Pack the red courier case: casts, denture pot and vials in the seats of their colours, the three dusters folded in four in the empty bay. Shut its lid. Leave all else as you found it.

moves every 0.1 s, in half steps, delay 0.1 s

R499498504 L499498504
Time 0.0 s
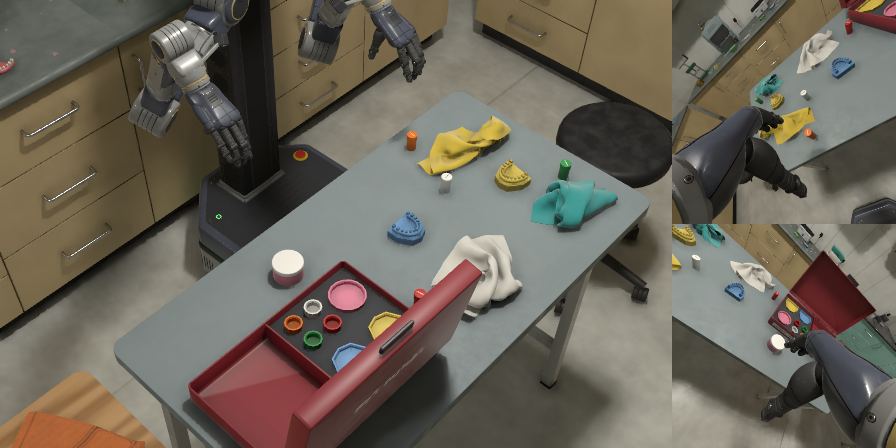C547 R445827607500600500575500434096t515488623i521606624m504606625r487607622l472604602e399842649 L532835682500600500425500566096t515512623i521394624m504394625r487393622l472396602e489851725

R499494504 L500494502
R500482502e500484500 L500482502e500484500
R500466502e500468500 L501468504e500468502
R499452504e500456498 L501454504e500456498
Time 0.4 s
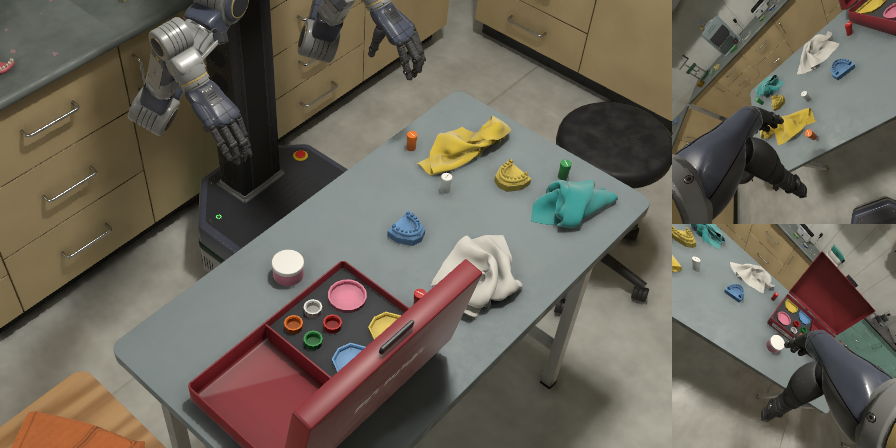C547 R445824607500600500575500434096t515488623i521606624m504606625r487607622l472604602e399840648 L532832682500600500425500566096t515512623i521394624m504394625r487393622l472396602e489849725

R499448504e501452496 L499448504e501452494
R502450502e501454496 L500450502e501454496
R502454502e500458498 L500456502e500458498
R499460504e500462500 L499462504e500462502
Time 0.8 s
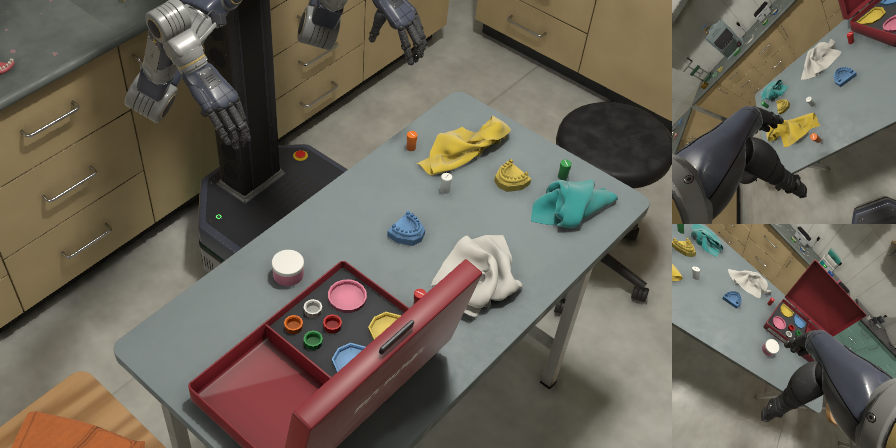C547 R445813607500600500575500434096t515488623i521606624m504606625r487607622l472604602e399830648 L532821682500600500425500566096t515512623i521394624m504394625r487393622l472396602e489839724

R499462504e500464502 L499462504e500462502
R499460504e500462502 L499460504e500460500
R499460504e500462500 L500460502e500460500
R499468504e501468504 L500470502e499468506
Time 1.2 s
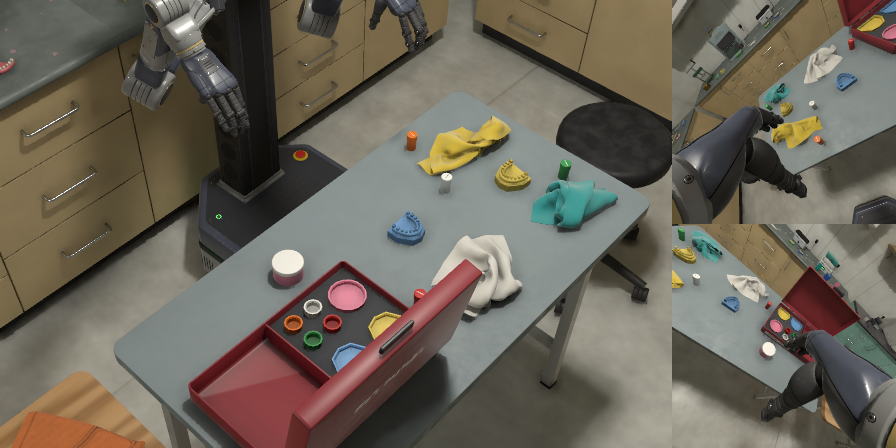C547 R445804607500600500575500434096t515488623i521606624m504606625r487607622l472604602e399821648 L532813682500600500425500566096t515512623i521394624m504394625r487393622l472396602e489830724

R500484502e501484506 L499484504e498482510
hold
hold
hold
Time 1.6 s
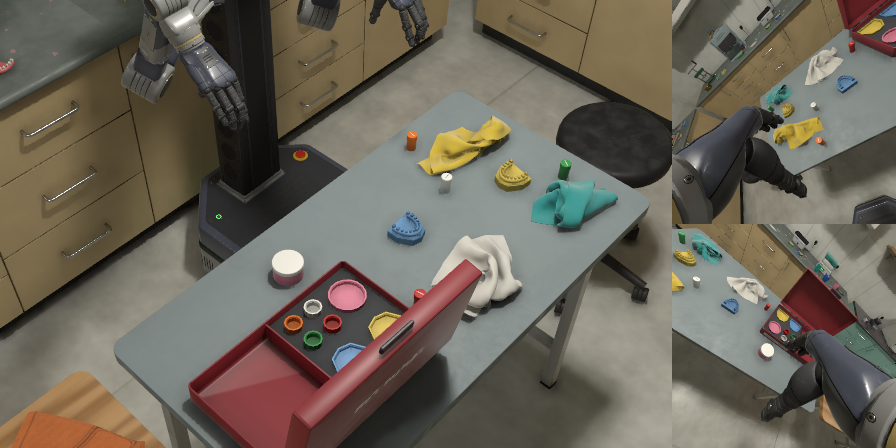C547 R445802607500600500575500434096t515488623i521606624m504606625r487607622l472604602e399817649 L532810682500600500425500566096t515512623i521394624m504394625r487393622l472396602e489826725

hold
hold
B502497500
B506490500
B510481500
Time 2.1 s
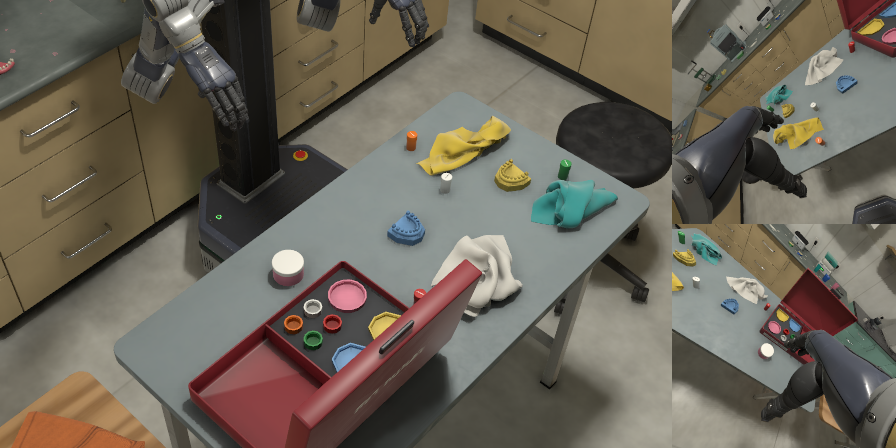C547 R445801607500600500575500434096t515488623i521606624m504606625r487607622l472604602e399817648 L532810682500600500425500566096t515512623i521394624m504394625r487393622l472396602e489826725

R499502496 B515473500
L497500493 B519466500
B523459500
B526454500
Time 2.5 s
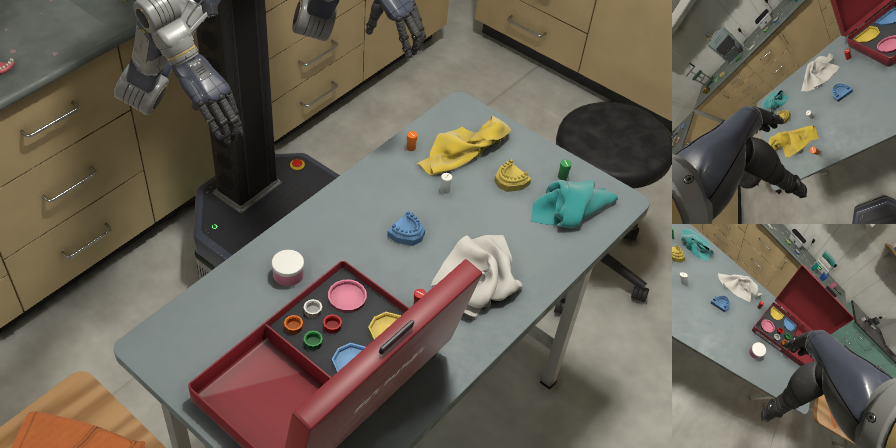C547 R442801594500600500575500434096t515488623i521606624m504606625r487607622l472604602e397817636 L529810670500600500425500566096t515512623i521394624m504394625r487393622l472396602e486826712

B529449500
B530445500
B532443500
B533442500
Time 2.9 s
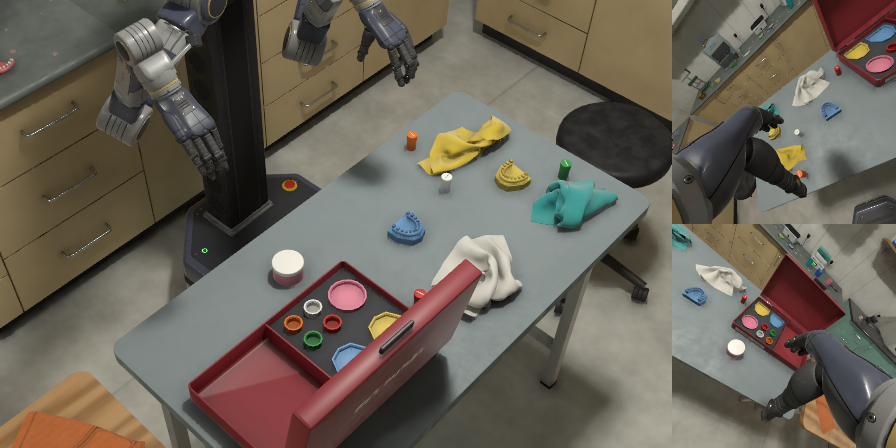C547 R437801569500600500575500434096t515488623i521606624m504606625r487607622l472604602e391817611 L524810644500600500425500566096t515512623i521394624m504394625r487393622l472396602e481826687

B532442500
B531443500
B530446500
B529450500
